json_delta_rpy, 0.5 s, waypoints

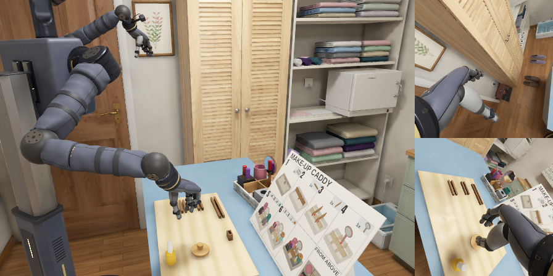R 26 -559 138, 0 -3 -100, 99 -15 1, 32, tips 15 23 124, 24 70 125, 6 70 125, -10 41 66, -21 39 60. L 590 42 577, 0 0 -100, -100 0 0, 96, tips 15 12 123, 21 -106 124, 4 -106 125, -13 -107 122, -28 -104 102. Base. Camera -603 -1008 632, 82 47 -32, 49 -87 -3

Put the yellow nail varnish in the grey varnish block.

{"right": {"position": {"x": -86.1, "y": 0.0, "z": -20.5}, "rotation": {"roll": 1.6, "pitch": 0.0, "yaw": 0.0}, "thumb": {"thumb_x": 0.1, "thumb_y": 0.0, "thumb_z": 0.0}, "ring": {"ring_x": 0.0, "ring_y": 0.0, "ring_z": 0.1}, "little": {"little_x": 0.0, "little_y": -0.5, "little_z": -0.8}}, "left": {"position": {"x": 0.0, "y": 0.0, "z": 0.4}}, "base": {"forward": -0.4, "left": 0.0, "turn_left": 0.0}}
